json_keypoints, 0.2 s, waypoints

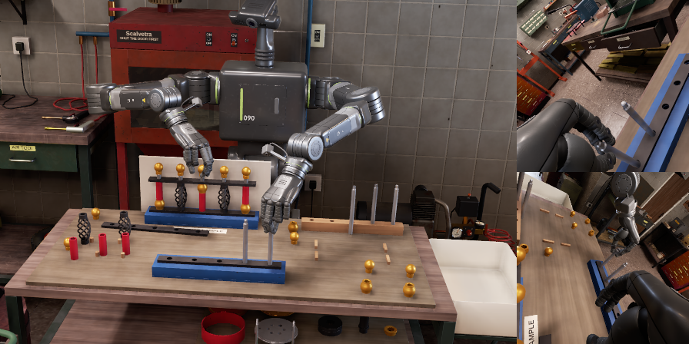R 462 -152 1096, 6 7 -100, 64 76 9, 37, tips 15 21 125, 23 73 126, 6 73 125, -10 40 66, -21 39 59. L 673 65 1034, 8 -5 -100, -86 50 -9, 4, tips 15 -34 124, 24 -54 126, 6 -51 126, -10 -43 56, -22 -42 51. Base. Camera 2189 118 1755, -93 -6 -35, -7 100 3
{"right": {"points": [454.6, -161.2, 1215.6, 443.4, -174.1, 1093.4, 480.0, -130.7, 1098.8], "thumb": [14.6, 20.9, 124.6], "index": [23.4, 72.9, 125.6], "middle": [6.4, 73.0, 125.4], "ring": [-9.7, 40.1, 66.0], "little": [-21.1, 38.9, 59.3]}, "left": {"points": [664.4, 71.3, 1153.1, 663.2, 71.3, 1032.5, 683.8, 59.3, 1034.7], "thumb": [15.1, -33.6, 124.3], "index": [24.4, -54.3, 126.4], "middle": [5.9, -50.8, 125.5], "ring": [-9.9, -42.9, 56.2], "little": [-21.7, -41.7, 50.7]}, "base": [0.0, 0.0, 0.000]}

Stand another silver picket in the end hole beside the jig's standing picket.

{"right": {"points": [445.7, -108.0, 1218.3, 432.7, -123.5, 1095.9, 473.3, -75.2, 1101.8], "thumb": [14.7, 17.6, 124.6], "index": [23.4, 75.9, 125.6], "middle": [6.4, 76.0, 125.3], "ring": [-9.9, 40.4, 65.6], "little": [-21.0, 39.5, 58.5]}, "left": {"points": [665.0, 71.1, 1163.7, 662.5, 71.7, 1043.0, 685.7, 58.2, 1045.5], "thumb": [15.1, -31.6, 124.3], "index": [23.4, -56.3, 126.4], "middle": [5.9, -52.6, 125.2], "ring": [-10.0, -43.2, 56.1], "little": [-21.4, -41.7, 50.7]}, "base": [0.0, -0.1, 0.000]}
